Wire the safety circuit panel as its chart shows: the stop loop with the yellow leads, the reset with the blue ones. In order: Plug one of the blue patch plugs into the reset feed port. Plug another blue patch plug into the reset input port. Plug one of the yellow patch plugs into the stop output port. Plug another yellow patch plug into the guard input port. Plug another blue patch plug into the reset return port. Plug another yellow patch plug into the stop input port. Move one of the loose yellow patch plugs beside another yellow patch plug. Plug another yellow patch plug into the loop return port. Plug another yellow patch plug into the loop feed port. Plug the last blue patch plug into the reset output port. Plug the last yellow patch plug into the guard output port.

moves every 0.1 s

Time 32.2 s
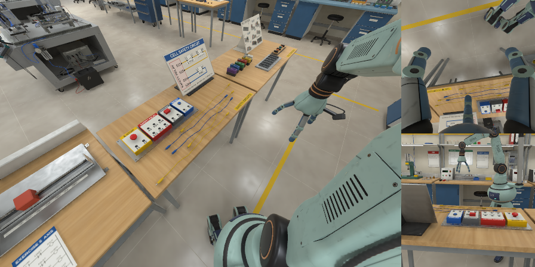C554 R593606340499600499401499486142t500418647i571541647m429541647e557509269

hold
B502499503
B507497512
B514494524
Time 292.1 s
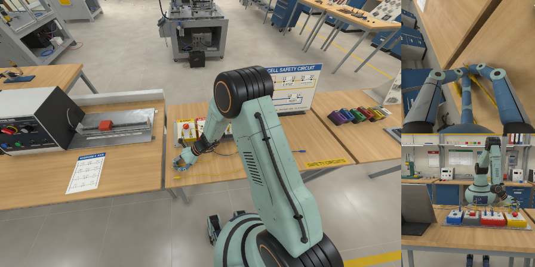C554 R465674322429567477564574520007t500492643i512503645m487503645e522548315

R500497500t500499500i500500499m500500499
R500496500t500498500i501501500m499501500
R500495500t500492502i505504501m495505501
R501492505t500482503i512509502m488510502
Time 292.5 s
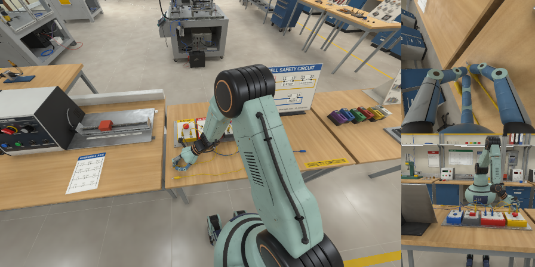C554 R465672322429567477564574520012t500488643i514505645m486504645e522547314

R502488510t500490503i506506502m494507502
R503487511t500483502i513510501m487510501
R503489509
R501494505t500490500
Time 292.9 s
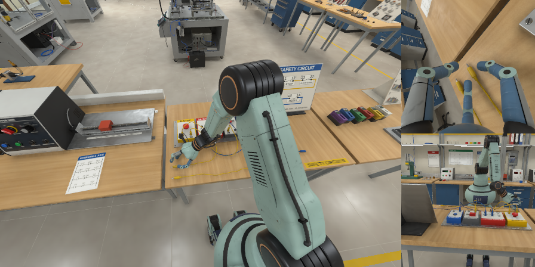C554 R466667326429567477564574520046t500469647i527515647m473515647e525544313

R500498502t500496500
hold
hold
R503497490500502500500
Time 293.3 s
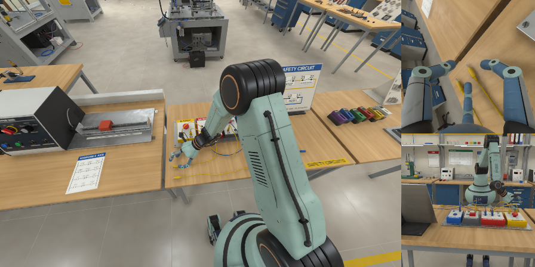C554 R466666326429567478564574520054t500465647i531517647m469517647e525543312

R505494480500505500500
R507496471500507500500
R508500468500507500500
R506503473500506500500
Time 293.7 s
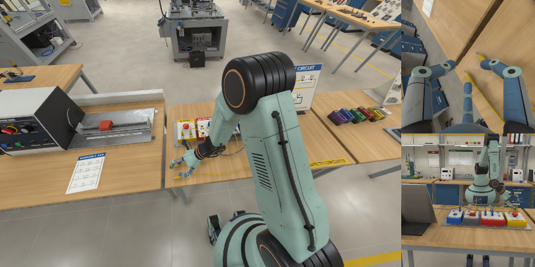C554 R469665314427567485565574514054t500465647i531517647m469517647e525539309

R504505481500504500500
R502504490
R501502496499501500500
hold
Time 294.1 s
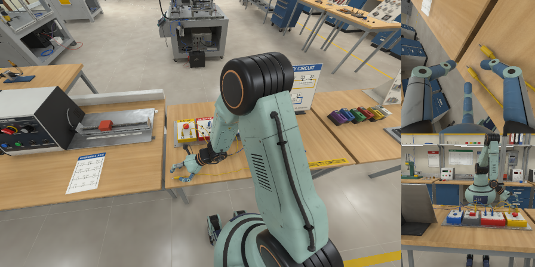C554 R470667310427567487566574511054t500465647i531517647m469517647e524539308

R500500500500500500500
hold
R500500500t500506500i495497500m505497500
R499502499500501500500t500512500i490494500m510494500
R498503497t500512500i490494500m510494500
R498504496500502500500t500502499i497499499m503499499
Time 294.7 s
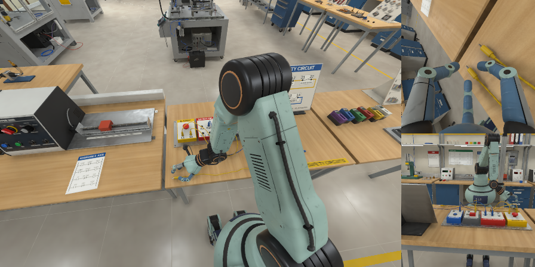C554 R470667310427567488566574511036t500475647i523513647m477513647e524539308

R498503496500502500500t500505498i493496497m507496497
R498503496t500502499i498499499m502499499
R498504497t500507499i493496498m507496498
R498504497t500508498i490495497m510495497
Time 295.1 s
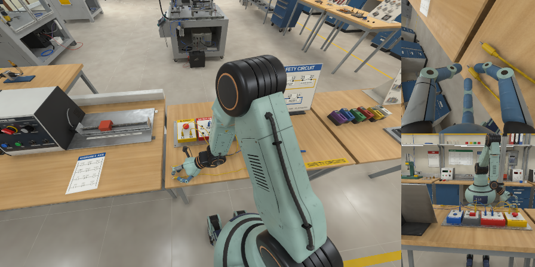C554 R469669308426567489566574510027t500479645i519511645m481511645e522540309

R498504497t500509497i489494495m511494495
R498504497t500498501i502501502m498501502
R499505498t500494503i507504504m493504504
R499505498
